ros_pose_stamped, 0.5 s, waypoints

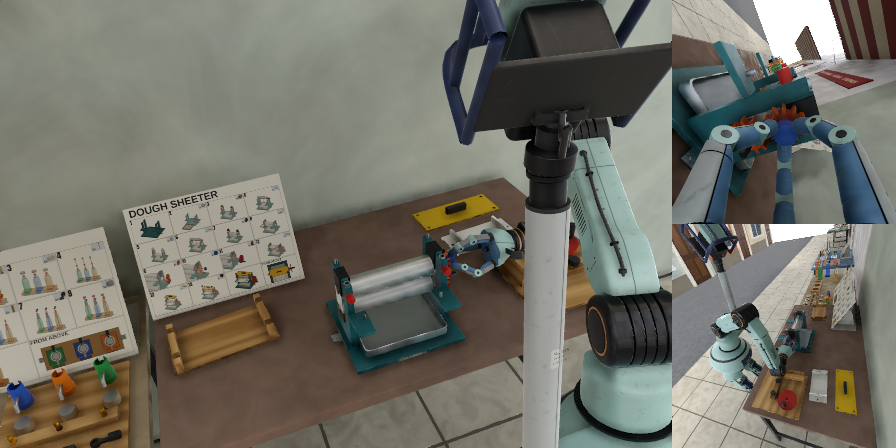R 406 85 150, 0 100 0, 77 0 64, 20, tips 0 -16 145, 17 10 146, -16 10 145. Base. Camera -491 597 978, 80 -21 -57, -31 -95 -10
pose: {position: {x: 0.4055, y: 0.0852, z: 0.1504}, orientation: {x: -0.302, y: -0.640, z: -0.640, w: 0.299}}
gripper: {position: 0.0205}
thumb: {thumb_x: 0.0000, thumb_y: -0.0162, thumb_z: 0.1451}
index: {index_x: 0.0167, index_y: 0.0099, index_z: 0.1457}
middle: {middle_x: -0.0163, middle_y: 0.0100, middle_z: 0.1455}
base: {forward: 0.0000, left: 0.0000, turn_left: 0.000}

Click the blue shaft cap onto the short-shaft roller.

pose: {position: {x: 0.4059, y: 0.0988, z: 0.1504}, orientation: {x: -0.302, y: -0.640, z: -0.640, w: 0.299}}
gripper: {position: 0.0055}
thumb: {thumb_x: 0.0000, thumb_y: 0.0027, thumb_z: 0.1351}
index: {index_x: -0.0114, index_y: -0.0060, index_z: 0.1247}
middle: {middle_x: 0.0117, middle_y: -0.0030, middle_z: 0.1274}
